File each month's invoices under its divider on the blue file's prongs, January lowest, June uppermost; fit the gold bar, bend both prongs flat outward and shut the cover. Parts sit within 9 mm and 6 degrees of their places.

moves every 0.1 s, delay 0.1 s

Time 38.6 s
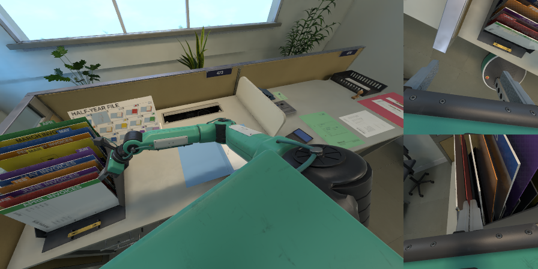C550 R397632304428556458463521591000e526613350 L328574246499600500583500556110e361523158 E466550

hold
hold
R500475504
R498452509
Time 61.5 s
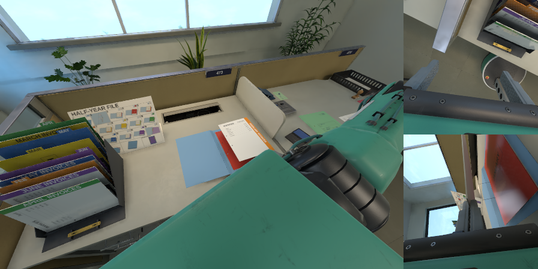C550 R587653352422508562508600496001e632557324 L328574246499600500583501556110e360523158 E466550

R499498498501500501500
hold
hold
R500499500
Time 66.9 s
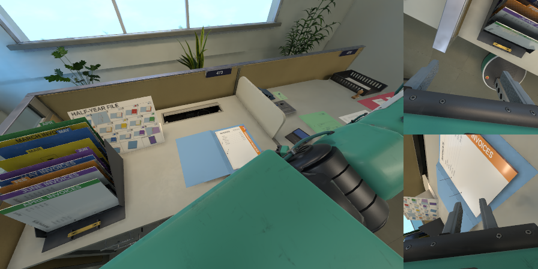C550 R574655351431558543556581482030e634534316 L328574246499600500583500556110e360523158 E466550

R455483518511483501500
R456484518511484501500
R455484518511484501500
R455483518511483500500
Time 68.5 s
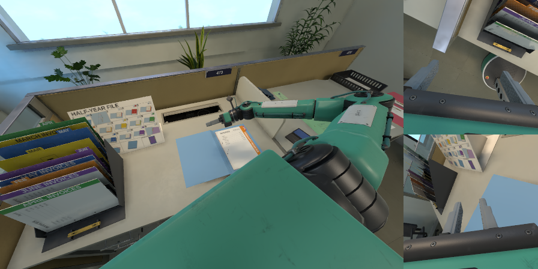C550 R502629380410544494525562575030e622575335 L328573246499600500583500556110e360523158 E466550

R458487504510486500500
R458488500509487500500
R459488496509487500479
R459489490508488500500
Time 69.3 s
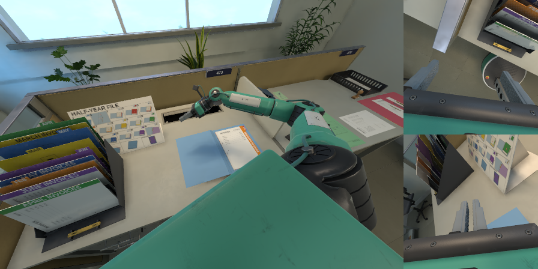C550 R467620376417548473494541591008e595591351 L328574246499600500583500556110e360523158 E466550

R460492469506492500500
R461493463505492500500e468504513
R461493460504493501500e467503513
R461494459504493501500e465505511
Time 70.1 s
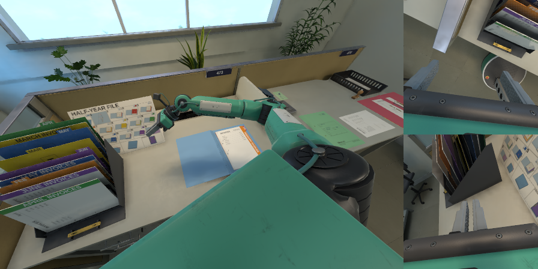C550 R433616345424553463475528593008e565595361 L328574246499600500583500556110e361524158 E466550

R461494458504494500500
R462495459504494501500
R463499460504494501500
R465512468503496500500
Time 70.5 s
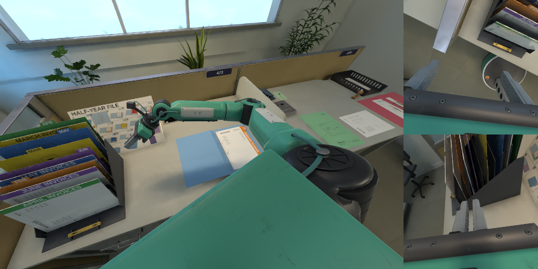C550 R417614328427555459466522591008e545597362 L328574245499600500583500556110e361524158 E466550

R469525476
R481520487
R495507496500500501500
hold
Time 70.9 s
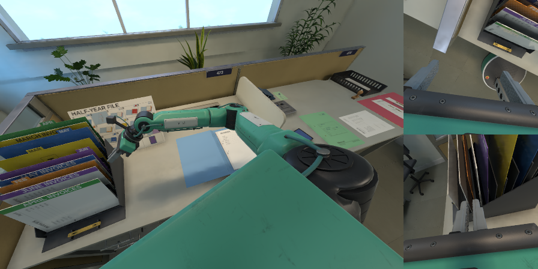C550 R406622320429556458463521591008e536601359 L328574246499600500583500556110e361523158 E466550

R503499500
hold
hold
hold
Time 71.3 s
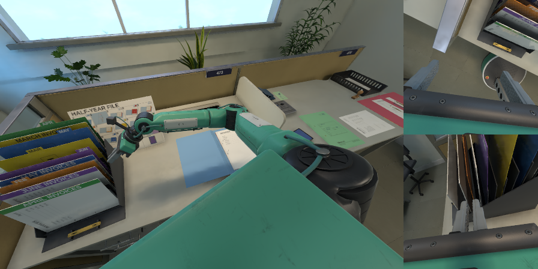C550 R406622320428556458463520591008e536601359 L328574246499600500583500556110e361524158 E466550

R501499501
hold
R501499500
hold
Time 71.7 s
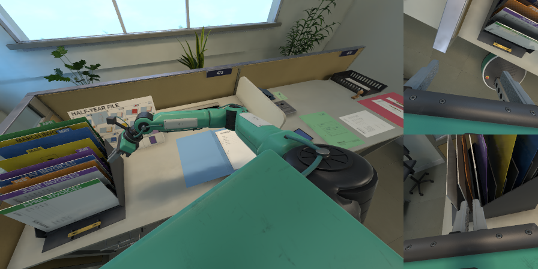C550 R405622320428556458463520591008e536601359 L328574246499600500583500556110e361524158 E466550

hold
R492502495
R484505490500500499500
R480506488
R481506490
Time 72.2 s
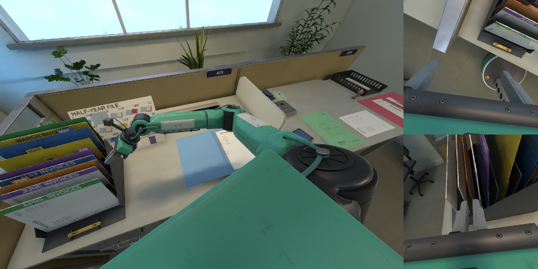C550 R401623317429556458463521591008e529602357 L328574246499600500583500556110e361524158 E466550

R482506490
R484505491e481500495
R491502494
hold
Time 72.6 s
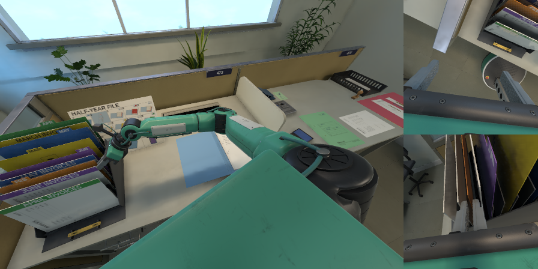C550 R393626314429557458463521591008e523602355 L328574246499600500583500556110e361523158 E466550

hold
R502499500
R501499500500500501492
hold
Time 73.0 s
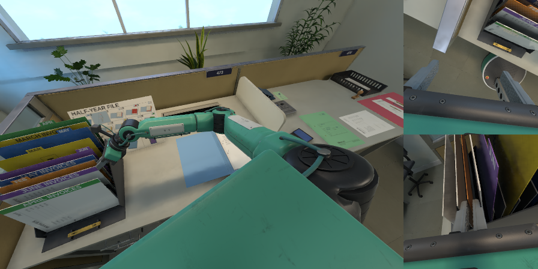C550 R393626314429557458463521591008e523602355 L328573246499600500583500556110e361523158 E466550

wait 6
R502499499
hold
hold
hold
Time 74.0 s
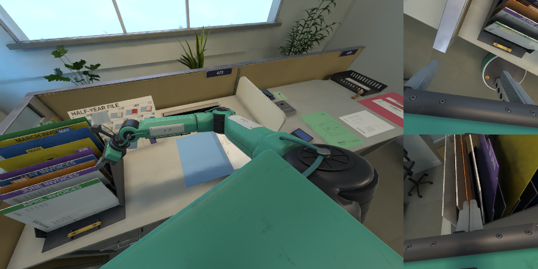C550 R393626314429556458463520591000e523602355 L328574246499600500583500556110e361523158 E466550

R500476504
R498453509
R497440511
R499443511
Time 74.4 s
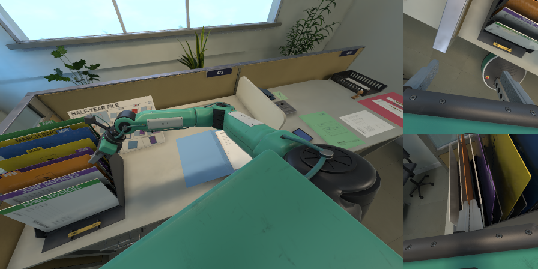C550 R392608317429556458463521591000e521594358 L328574246499600500583500556110e361523158 E466550

R507451513
R519462516
R535475519
R547486521
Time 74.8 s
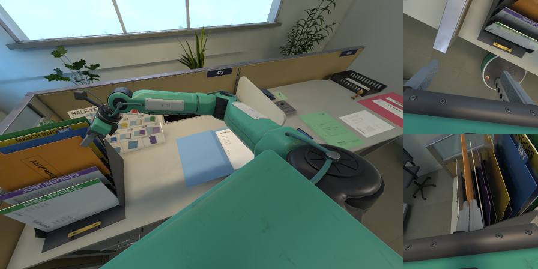C550 R399595323429556459463520591000e527587363 L328574246499600500583500556110e361523158 E466550

R553493522
R555494523
R555494523500499500500
R554494522
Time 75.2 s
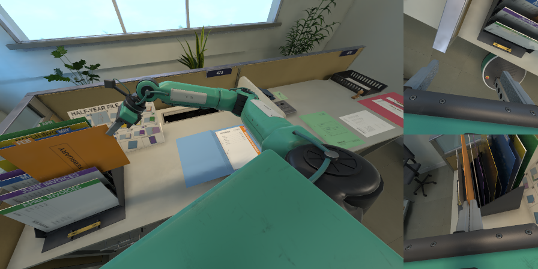C550 R421592333429556458463520591000e549586366 L328573245499600500583500556110e361524157 E466550

R554494522
R554494523
R555495523e553492492
R555494523
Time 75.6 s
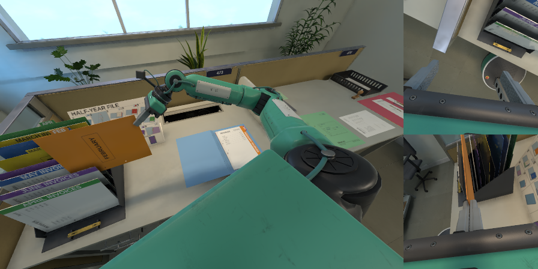C550 R443590342429556458463520591000e571584363 L328574245499600500583500556110e361524157 E466550

R555494523
R554495523
R553498520498502501500
R551501515496504502500
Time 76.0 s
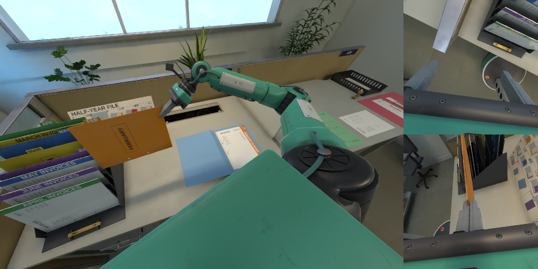C550 R465588351428556458464521591000e593580357 L328574245499600500583500556110e361524157 E466550

R547507507492508503500
R543512500489511504500
R541516497488513505500
R541517496488514506500
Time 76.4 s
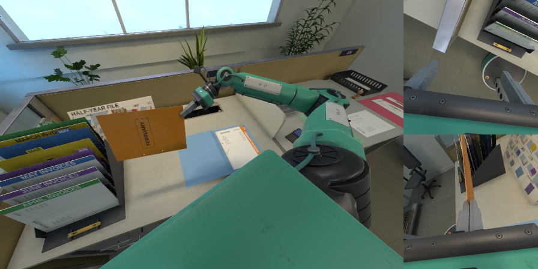C550 R483592352419546462475532592000e615574343 L328574246499600500583500556110e360524158 E466550

R541517496487514506500
R541517495487513505500
R541518495487513505500
R541518496487514506500e519456473
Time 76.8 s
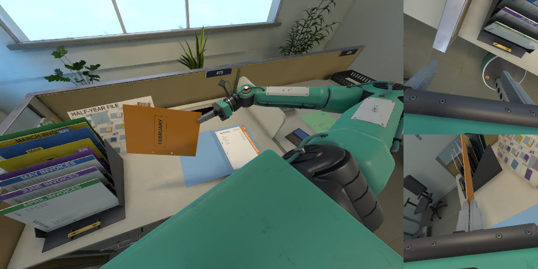C550 R500600351410532472490547587000e630555328 L328574246499600500583500556110e360523158 E466550

R541517496487514506500
R541516496487514506500
R541517496487513505500
R541517496487513506500
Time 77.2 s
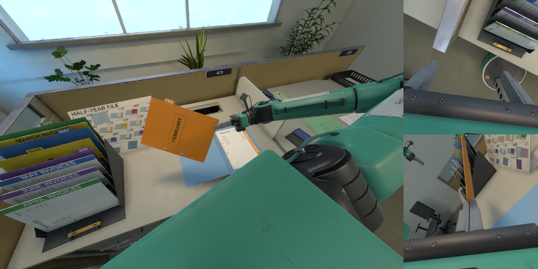C550 R517607350403521487503563577000e635542319 L328574246499600500583500556110e360523158 E466550

R541517496487514506500
R541518496487514506500
R541518496487513505500
R542518496487513505500
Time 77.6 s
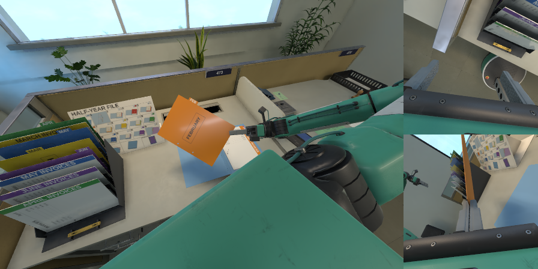C550 R534615348401511504511577563000e636536314 L328574246499600500583500556110e360523158 E466550

R542518497487514506500
R542518497487514506500
R542519496487513506500
R542519496487513506500
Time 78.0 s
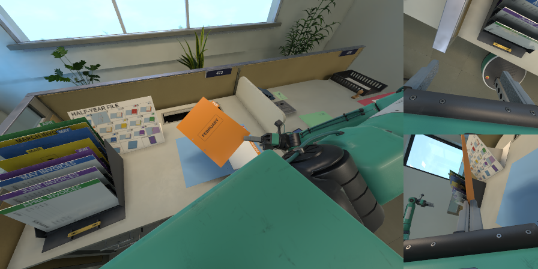C550 R554624347403505525515590541000e636536313 L328574246499600500583500556110e360523158 E466550

R542519496487514506500
R542519497487514505500
R543519497487514505500
R543520496487514506500
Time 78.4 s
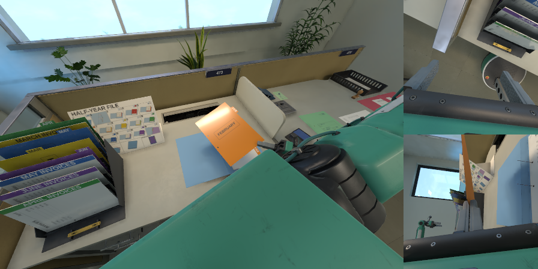C550 R570631346409504541514596523000e636538315 L328574246499600500583500556110e360523158 E466550

R543520496487514506500
R541520497488513506500
R535522500489512505500
R525526504490510505500
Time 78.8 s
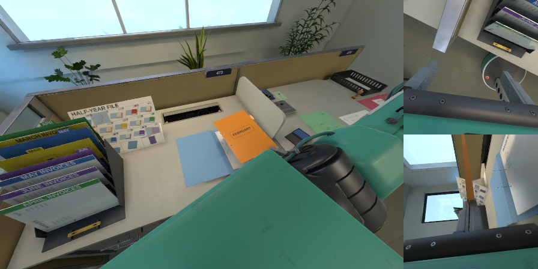C550 R588641346419506559508600501000e635545319 L328574246499600500583500556110e360523158 E466550

R506533513494507503500
R490537520
R488525515499501501500
R495509506
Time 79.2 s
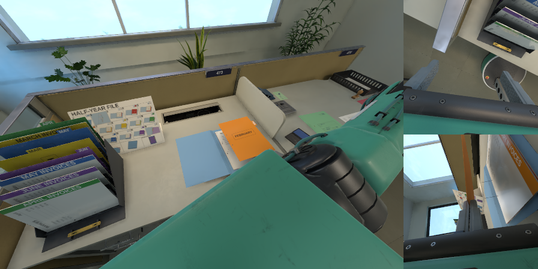C550 R586653352422507562506600497000e632557324 L328574246499600500583500556110e360523158 E466550

R499499499500500500500
hold
R499500499
R495504498500500499500
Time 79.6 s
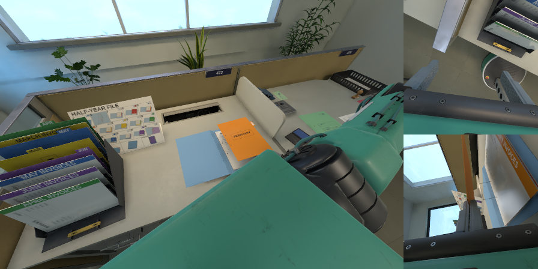C550 R586653352422507562506600496000e632558325 L328574246499600500583500556110e360523158 E466550

R491508497
R493510496500499499500
R497510498
R500510499
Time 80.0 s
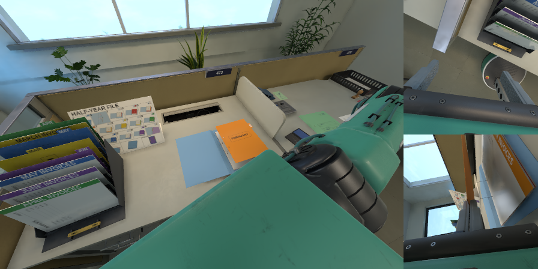C550 R584657351421508561508600496000e631561326 L328574246499600500583500556110e360523158 E466550

R500510499
R500510499
R500509499499501500500
R499506497493502500500
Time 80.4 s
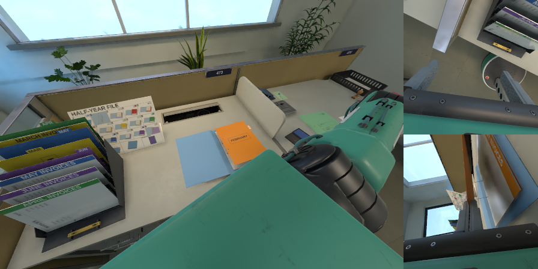C550 R583662351422509561508600496000e630565327 L328574246499600500583500556110e360523158 E466550

R498502495487503500500
R498499496490502500500
R499498498496501500530
R500499499
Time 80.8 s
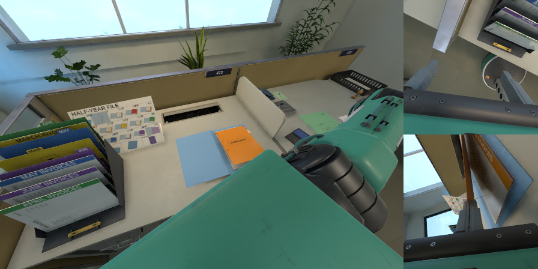C550 R583662350423517562507598483006e631562326 L328574246499600500583500556110e360523158 E466550

hold
hold
R500500499499500499500
R500504499496499493500
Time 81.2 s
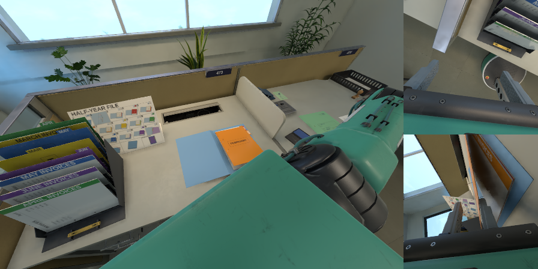C550 R583663350424518562508598482030e631561326 L328574246499600500583500556110e360523158 E466550

R500508500493499487500
R500509500492499485500
R500509499491498485500
R501509499491498484500
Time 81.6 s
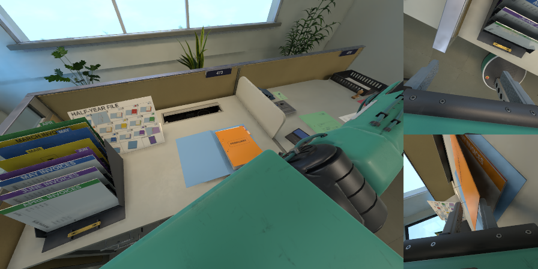C550 R582667350428539558527592472030e633554323 L328574246499600500583500556110e360523158 E466550

R501509499491498484500e506480488
R501509499491499484500
R502508498491499485500
R510504491494499490500
